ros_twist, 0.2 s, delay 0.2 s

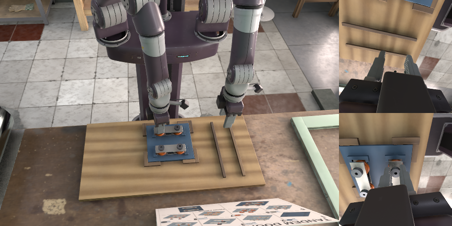R 355 -33 63, 0 0 -100, -99 -17 0, 21. L 386 201 139, 0 1 -100, -100 -3 0, 45. Base. Camera 938 -75 899, -61 8 -79, 10 100 3

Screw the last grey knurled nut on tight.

right_twist: {linear: {x: 0.004, y: 0.006, z: 0.000}, angular: {x: 0.00, y: 0.01, z: -1.84}}
right_gripper: {position: 0.036}
left_twist: {linear: {x: 0.000, y: 0.000, z: 0.000}, angular: {x: 0.00, y: 0.00, z: 0.00}}
left_gripper: {position: 0.045}
cmd_vel: {linear: {x: 0.000, y: 0.000}, angular: {z: 0.00}}
